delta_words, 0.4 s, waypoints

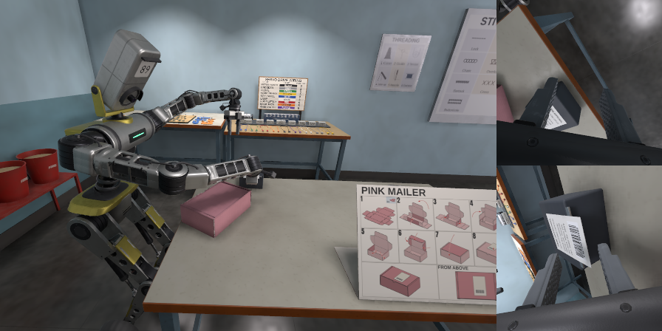R 32 436 932, 2 57 82, -1 82 -57, 44. L -71 314 1228, -1 99 -14, 71 11 70, 50. Base. Camera 541, 1 39 92, 100 -4 0

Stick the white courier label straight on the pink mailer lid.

R right 2 down 14 away 37 tipaway 0 L away 1 B500500500
